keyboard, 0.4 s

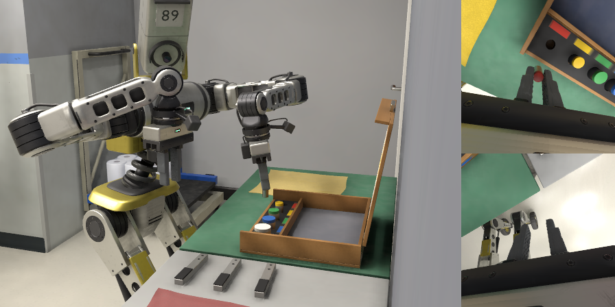R -132 333 1092, 0 100 0, -56 0 -83, 27. L 87 411 1288, 17 99 1, 1 0 -100, 15. Base. Camera 485, 0 25 97, 100 0 0

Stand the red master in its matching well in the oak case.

L> d40 f6 s13 q10 x15
